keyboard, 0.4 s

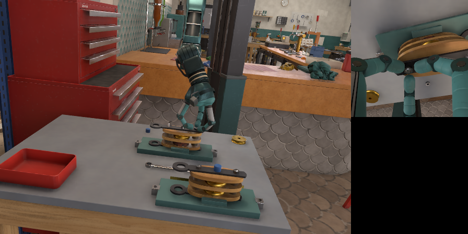R 100 338 873, 0 100 0, -68 -1 73, 18, tips 0 -18 137, 15 9 136, -15 9 136. Base. Camera 1277, 3 33 94, 100 -10 0

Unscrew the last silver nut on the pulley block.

> r1 e22 x1
